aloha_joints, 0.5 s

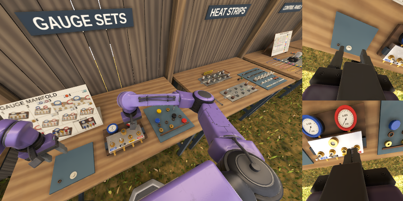R joints 80 32 98 107 -58 -118 113, 446 -61 121, 0 0 -100, 3 -100 0, 6. L joints 128 72 50 121 68 98 -155, 427 305 143, 0 0 -100, 19 -98 0, 50. Torso joints 786. Base. Camera 124 -32 645, 64 -28 -72, -40 -92 0
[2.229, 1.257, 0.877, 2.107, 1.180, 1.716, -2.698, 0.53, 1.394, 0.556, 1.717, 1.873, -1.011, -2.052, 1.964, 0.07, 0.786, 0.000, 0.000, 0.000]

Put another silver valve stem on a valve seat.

[2.231, 1.257, 0.878, 2.108, 1.180, 1.718, -2.699, 0.53, 1.360, 0.458, 1.674, 1.885, -1.082, -2.006, 2.049, 0.00, 0.785, 0.000, 0.000, 0.000]
